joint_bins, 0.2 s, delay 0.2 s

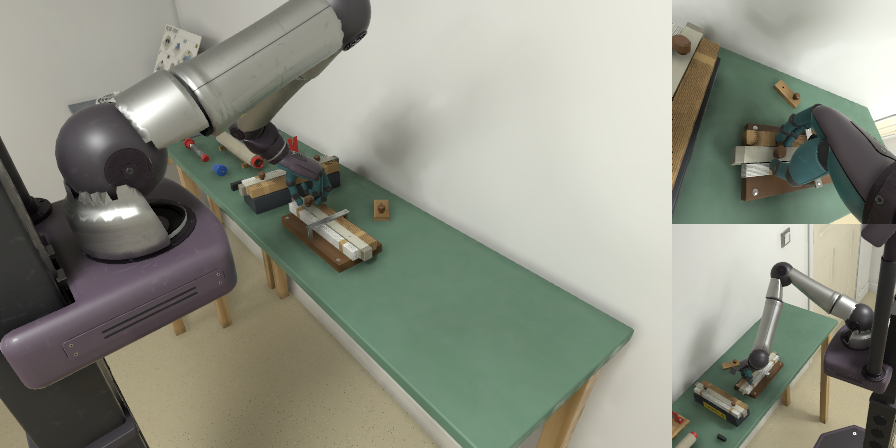R joints 1 72 53 106 71 -77 -39, 469 222 66, 0 0 -100, 86 -52 0, 25, tips 15 26 124, 24 66 125, 7 67 125, -10 40 66, -21 39 59. Torso joints 832. Base. Camera -29 -531 594, 50 66 -56, 77 -63 -5

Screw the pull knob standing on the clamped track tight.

146 121 119 131 91 189 79 68 128 128 128 128 128 128 128 128 128 128 128 128 128 128 128 128 128 128 128
